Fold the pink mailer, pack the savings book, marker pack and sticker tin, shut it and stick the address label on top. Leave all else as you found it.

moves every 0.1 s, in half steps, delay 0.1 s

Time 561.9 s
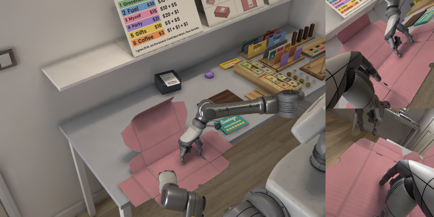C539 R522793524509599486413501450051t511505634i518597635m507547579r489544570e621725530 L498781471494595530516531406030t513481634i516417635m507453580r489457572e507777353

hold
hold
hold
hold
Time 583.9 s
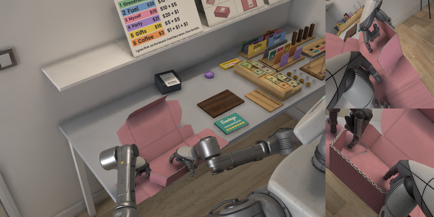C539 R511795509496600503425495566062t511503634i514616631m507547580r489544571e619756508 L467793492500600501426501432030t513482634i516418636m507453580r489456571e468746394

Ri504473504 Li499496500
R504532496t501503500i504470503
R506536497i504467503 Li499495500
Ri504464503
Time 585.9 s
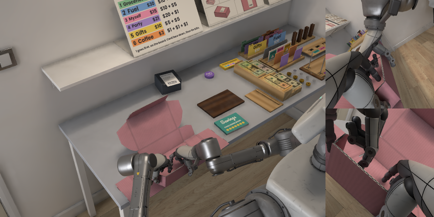C539 R510795510492600505425491566056t511505633i516608633m507547580r489544571e619757508 L488785491515598515431522431031t513482634i516417636m507453580r489456571e473754384

L421498461502500498500
L433494446507500493500
L441492438513500487500
Rt500501501 L450490433518500484500
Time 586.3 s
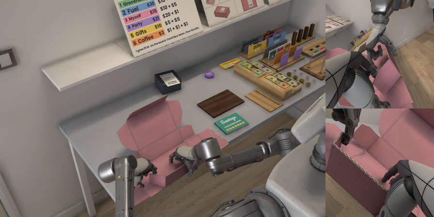C539 R510795510492600506426491566056t511505633i516608633m507547580r489544571e620757508 L472784482519596519432527432031t513482634i516417636m507453580r489456571e469751374

L452492433520500480500
L448502433518500482500
L449510441513500485500
L469508465
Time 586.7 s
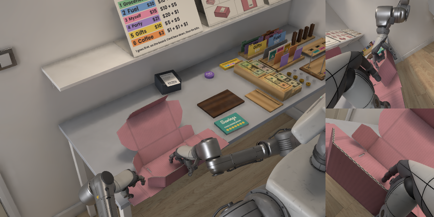C539 R510795510492600506426491566056t511505634i516608633m507547580r489544571e620757508 L462783469531590532436544437031t513482634i516417636m507453580r489456571e470752363

hold
hold
hold
hold
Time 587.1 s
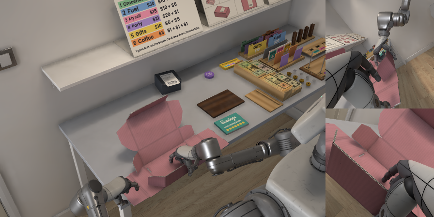C539 R510795510492600506426491566056t511506634i516608633m507547580r489544571e620757508 L460784466533588533437547437031t513482634i516417636m507453580r489456571e470752363

Rt500500499
L502500500
hold
L502500500500500498500
hold
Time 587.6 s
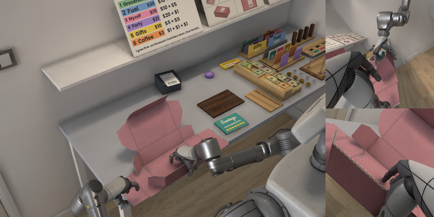C539 R510795510492600506426491566056t511505633i516608633m507547580r489544571e620757508 L460784466533588533437547437031t513482634i516417636m507453580r489456571e470752363

hold
L504544504504502496500
Rt500501501 L509582509509502491500
L528566523509502493500
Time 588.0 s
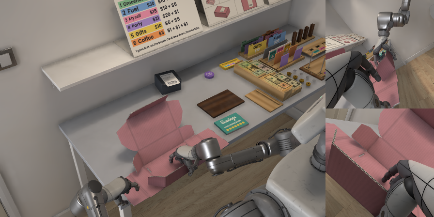C539 R510795510492600506426491566057t511505633i516608633m507547580r489544571e620757508 L460790466536587535438550439031t513482634i516417636m507453580r489456571e473755366

L541518534
L533476531
L516450522498498500500i500499500
L500440518498496498500
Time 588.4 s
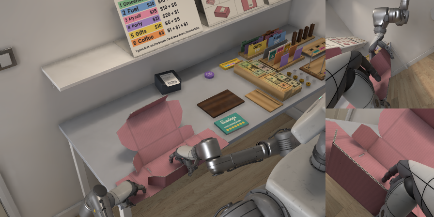C539 R510795510492600506426491566056t511505634i516608633m507547580r489544571e620757508 L467792472538585537439553441031t513483634i516417636m507453580r489456571e474757368

L494444522497494494500
L486464523491486485500
L482484520486480479500t500499500
L482494518484476476500
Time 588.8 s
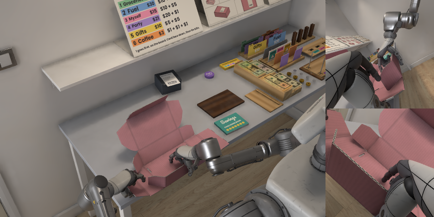C539 R510795510492600506425490566057t511505634i516608633m507547580r489544571e620757508 L465783476541584536448554434032t513483634i516416636m507453580r489456571e472755370

L480496518484474478500
Rt500501500 L480496518482474478500
L480496518482476476500
L480496518484474476500t500497499
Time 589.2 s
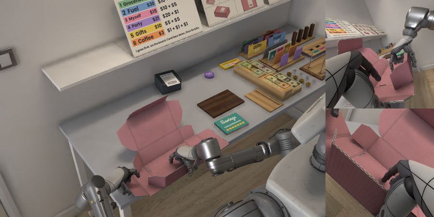C539 R510795510492600506426490566057t511505634i516608633m507547580r489544571e620757508 L461782480549581533470551420033t513484634i516416636m507453580r489456571e472754371

Rt500502500 L482496518484474478500
L482494516484474478500t501496499
L480496518484476476500t500498500i500497500
L480498522480478476500t500501500i500495500
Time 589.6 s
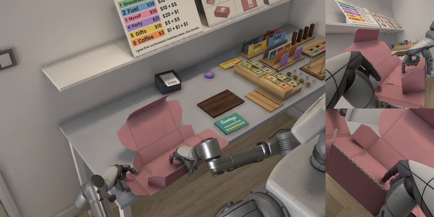C539 R510795510492600506426490566056t511505634i516608633m507547580r489544571e620757508 L457781483556575534494544410033t513484634i516416636m507453580r489456571e471754372

L480502526478478478500t500502500
L479502528476480480500t500501500
L477504528476480478500
L477504530476480478500
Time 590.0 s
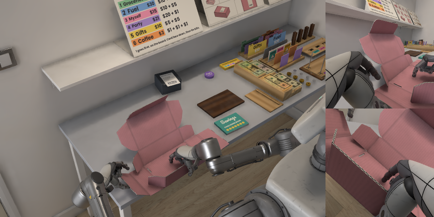C539 R510795510492600506426490566056t511505634i516608633m507547580r489544571e620757508 L452781489565570530517526405041t512489634i516411636m507453580r489456571e469751377

L479504530478480478500t500499500i500497500
L479504530476482478500t500502500i500495500
L479506532476482478500
L481510534476484476500t500501500
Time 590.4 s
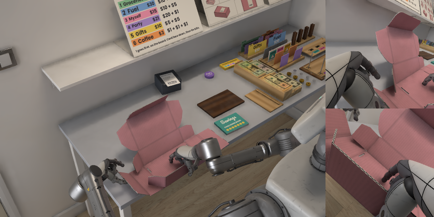C539 R510795510492600506426490566056t511505634i516608633m507547580r489544571e620757508 L448782494572563528530508405046t512493634i516408636m507453580r489456571e467747385

L486516539478486476500
L496518542480488478500t500498500
L508518543485490485500t500496501
L530520545497494494500
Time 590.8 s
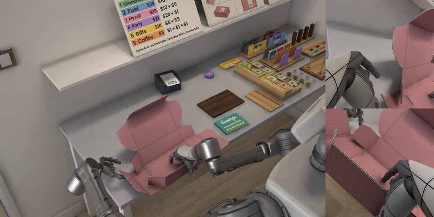C539 R510795510492600506426490566056t511505634i516608633m507547580r489544571e620757508 L447785503580553526539486409049t511495634i516406636m507453580r489456571e467743397

L552522545506498501500t501495501
L562520546508500505500t501495500
L560516546502502502500t501494500e520512522
L552506543486500495500
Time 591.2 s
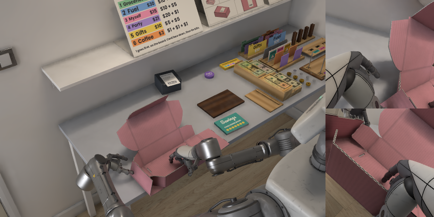C539 R510795510492600506426490566055t511505634i515605633m507547580r489544571e620757508 L455788511580553528539489409049t511495634i516406636m507453580r489456571e471746402

L543498538475500488500t501493500
L526496522481498492500t501494500
Ri506459499 L511500509t501495500
hold
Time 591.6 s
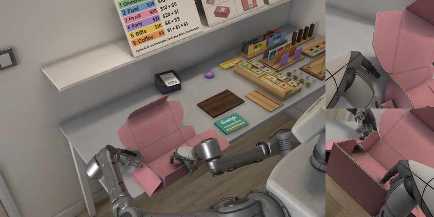C539 R510795510492600506426490566055t511505634i515605633m507547580r489544571e619757508 L462788517583551521538475411045t512491634i516406636m507453580r489456571e472743407

hold
R511540493t500502500 Lt500497500
L483494486t500498500
L449482461500496500500
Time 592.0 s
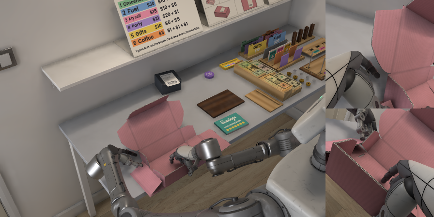C539 R510795510492600506426490567055t511505634i516605634m507547580r489544571e620757508 L461787516583552521538475411043t512489634i516406636m507453580r489456571e471743406

R509540491488496483500 L421476439502496502500
Rt500503500 L416478430506502503500t500501500
L437478442511510507500t500498500i500502500
L473474465517518514500t501495500i500506500
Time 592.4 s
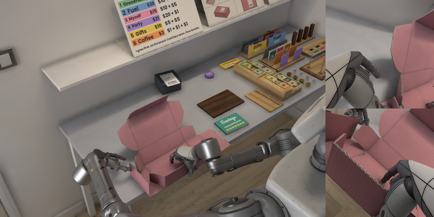C539 R510795510492600506426490566055t511505634i516605634m507547580r489544571e620757508 L445782503582553522538480409043t512489634i516407636m507453580r489456571e466740399

L502470482518524520500t501492500i500509500
L511468487518526524500t501491500i500511500
Rt501504500 L513468489518524524500t501492500i500511500
L513468489518524522500t501493500i500511500
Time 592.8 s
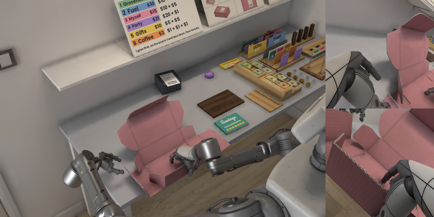C539 R510795510492600506426490566055t511505634i516605634m507547580r489544571e620757508 L446777500577562517525496403029t513481634i516417636m507453580r489456571e464739396

L513470487518526522500t501493500i500511500
L513470487518526522500t501492500i500511500
L513470489520524522500t501491500i500506499
Rt501504501 L513470489520524522500t500499500i501505499
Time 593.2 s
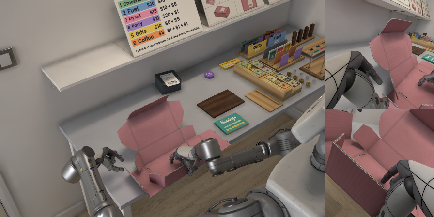C539 R510795510492600506426490566055t511505633i516605634m507547580r489544571e619757508 L448771497568572513507512401014t515472634i516430636m507453580r489456571e463739393

L521478490518524522500t501488497i503515496m500500498r500500498
L531490491518526522500t500499500i500501500m500499500r500501500e499502488
L541500492518526522500t500498501i499498501m500500501r500500501
L543502492518524522500t499498500i499500500m500500501r500500501
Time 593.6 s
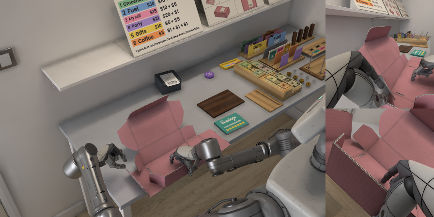C539 R510795510492600506426490566055t511505634i516605634m507547580r489544571e619757508 L453768494557581513486526404003t516465633i518438634m507453579r489457571e463739390

Rt501505500 L543504492518524522500t501485495i502515495m500500497r500499497
L541504492518526522500t500498500i499500500m499500500r500500499
L541504494518526522500t499504501i499493502m500500501r500500501
L543502494520524522500r500500502
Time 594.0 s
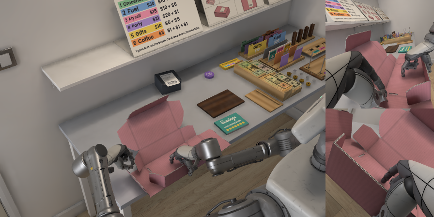C539 R510795510492600506426490566055t511505634i516605634m507547580r489544571e619757508 L461769492546588515464534413000t517460633i518441633m506453579r489457570e464743386

L543504492520524522500
L541504492518526522500
L543504492518526522500
L543504492518524522500
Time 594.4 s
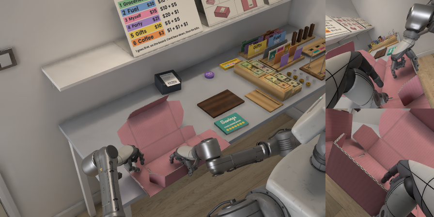C539 R510795510492600506426490566055t511505634i516605634m507547580r489544571e619757508 L469769491534592521443538427006t516465634i517434635m507453580r489456571e466746383

L533504493514518517500
hold
L504500500
hold
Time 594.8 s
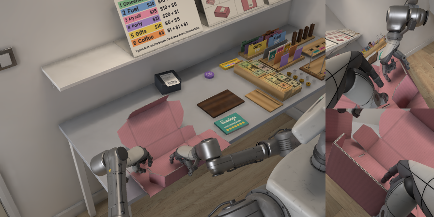C539 R510795510492600506426490566055t511505634i516605634m507547580r489544571e619757508 L474770490527593526433537436006t516466634i517434635m507453580r489456571e467747382

L500500500500502500500
hold
hold
L508510477491500507500
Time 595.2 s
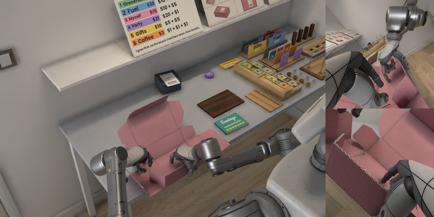C539 R510795510492600506426490566055t511505634i516605634m507547580r489544571e619757508 L475770490527593526432537437006t516466634i517434635m507453580r489456571e467747382

L516520453482500516500
L516534457482500516500
L508546477487500513500
L505558492489500511500
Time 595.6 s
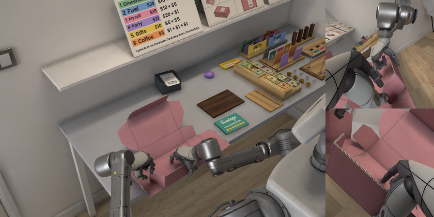C539 R510795510492600506426490566055t511506634i516605634m507547580r489544571e619757508 L477777482517597516429523433006t516466634i517434635m507453580r489456571e466747376

Ri504459498 L504556502491500507500
Rt501505500 L506538521498500502500
L512514539504500498500
L525502555504500498500
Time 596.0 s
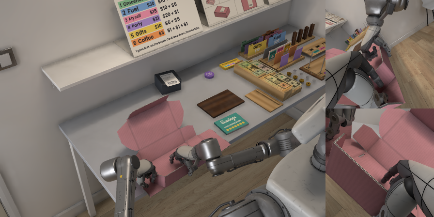C539 R510795510492600506426490566055t511505634i515605634m507547580r489544571e620757508 L478785485515598513428520433006t516466634i517434635m507453580r489456571e468749380

L541500558
L558500546i500499500
L570498527i499498500
L568498502
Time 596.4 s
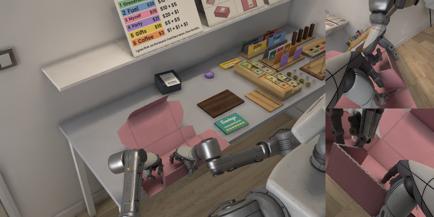C539 R510795510492600506425490566055t511505634i515605634m507547580r489544571e620757508 L487785494515598514428521433006t516466634i517435635m507453580r489456571e472752388

Ri506460499 L551500491
Rt501506501 L494502495
L437502504
L411500486i500499501
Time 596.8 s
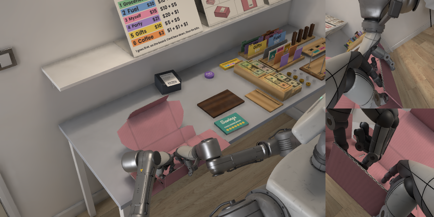C539 R510795510492600506426490566055t511506634i516605634m507547580r489544571e619757508 L489785494515598514428521433006t516466634i517433635m507453580r489456571e472752387

L417492460500500498500
L445460461502500496500i500501500
L466426481504502496500t500502500i500499499
Rt501505500 L460422498505508494500t500504500i500497499
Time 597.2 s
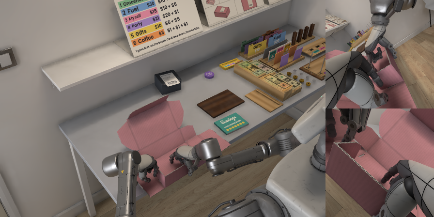C539 R510795510493600506426490566055t511506634i516605634m507547580r489544571e620757508 L477779488517597516429523434007t516466634i517433636m507453580r489456571e466746382

L445442505505514492500
L457470506
L484490503500504496500
L498500500
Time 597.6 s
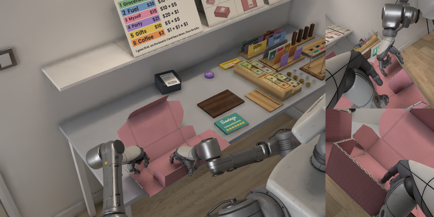C539 R510795510492600506426490566055t511506634i516605634m507547580r489544571e620757508 L469769488522596517426528439012t515469634i517430635m507453580r489456571e463741385

R509538491 L500500502500500500500
L494502499t500501500i500499500
L461518484502502500500
L433534470
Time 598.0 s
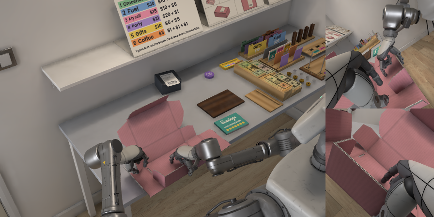C539 R510795510492600506426490566055t511506634i516605634m507547580r489544571e619757508 L466770487522596518425528440013t515470634i517429635m507453580r489456571e462740385

L450544479502502498500
L488546499
L511548511
Rt501505500 L515544511
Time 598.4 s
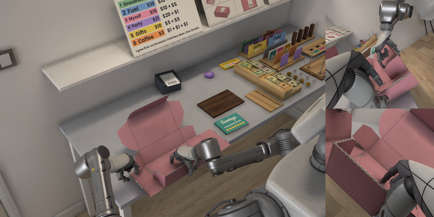C539 R510795510493600506426490566055t511506634i516605634m507547580r489544571e620757508 L460779485523595519425530441013t515470634i517429635m507453580r489456571e464742386

L508528505
hold
hold
L502500502
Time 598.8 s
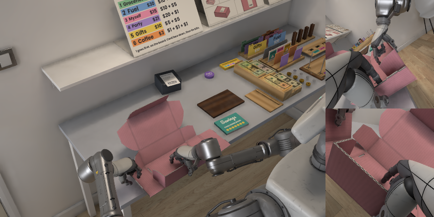C539 R510795510493600506426490566055t511506634i516605634m507547580r489544571e619757508 L461783486523596518425529441013t515470634i517429635m507453580r489456571e465744386

Lt500499500
Lt501496500i500503500
hold
Li500503500
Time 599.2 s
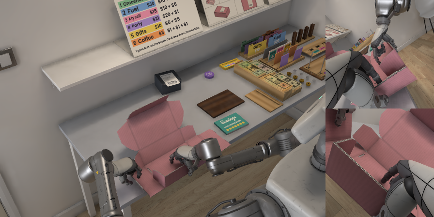C539 R510795510492600506426490566055t511506634i516605634m507547580r489544571e619757508 L461784486523596518425529441009t516467634i517431635m507453580r489456571e465744386

Lt501497500i500503500
Li500503500
Li500504500
Lt500498500i500504500
Lt500497500i500504500
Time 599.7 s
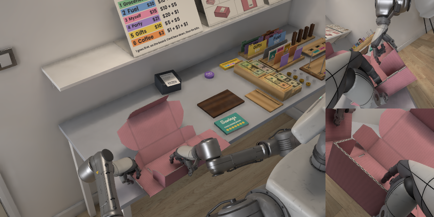C539 R510795510492600506426490566055t511506634i516605634m507547580r489544571e619757508 L461783486523596518425529441004t516464634i517435635m507453580r489456571e465744386

Li500504500
Lt500497500i500504500
Lt500497500i500504500
Li500504500
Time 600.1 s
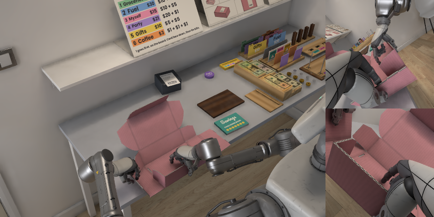C539 R510795510492600506426490566055t511506634i516605634m507547580r489544571e619757508 L461783486523596518425529441000t517461634i517440635m507453580r489456571e465744386

Lt500497500i500505500
Lt500497501
Lt500501500i500502499
Lt500495498i501506497m500500499r500500499
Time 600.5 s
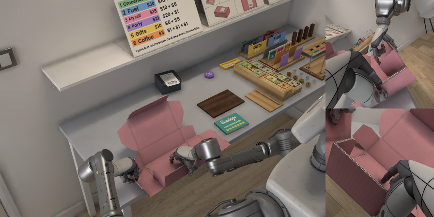C539 R510795510492600506426490566055t511506634i516605634m507547580r489544571e619757508 L461783486523596518425529441000t517460635i518443636m507453580r489456571e465744386

Lt501489496i502511496m500500496r500500497
Lt502483494i502511495
Lt502483494i502509496m500500496r500500497
Lt502483494i502508496m500500497r500500497
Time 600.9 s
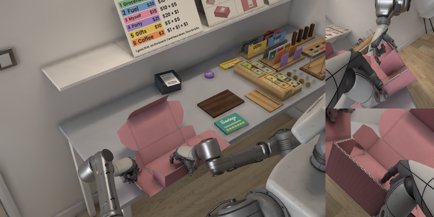C539 R510795510492600506426490566055t511506634i516605634m507547580r489544571e619757508 L461783486523596518425529441000t517461634i518447635m507453576r489456568e465744386

Lt502485495m500500497r500500497
Lt502485495i501508496m500500497r500500497
hold
Lt502485495i501508496m500500497r500499497
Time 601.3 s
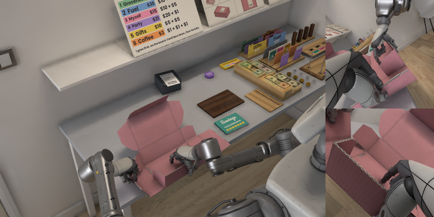C539 R510795510492600506426490566055t511506634i516605634m507547580r489544571e619757508 L461783486523596519425529441000t517461634i518447635m507453572r489456565e465744386

hold
L498500500m500500497r500499497
Rt501506500
Li501507497m500499498r500499498
hold
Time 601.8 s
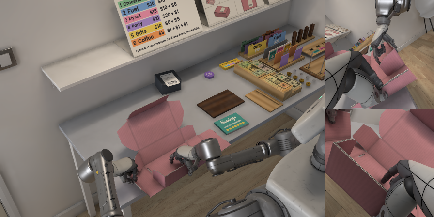C539 R510795510492600506426490566055t511506634i516605634m507547580r489544571e619757508 L461783486523596519425529441000t517461634i519447635m507452569r489454561e465744386

L500500500
L504492502498500502500
L510478505495500506500
L513468509493500509500
L517464512491500509500t503484494m500499499r500499500
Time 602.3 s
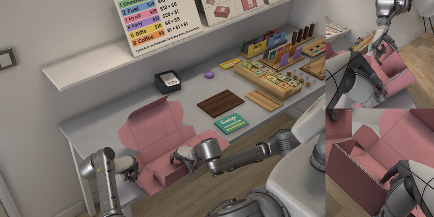C539 R510795510492600506426490566055t511506634i516605634m507547580r489544571e620757508 L463780487519597516424525440000t517461634i519447635m507452568r489454560e464742387

L519466514491500509500
L521468514491500511500
L523470516491500511500
Rt501506501 L524470518491500511500
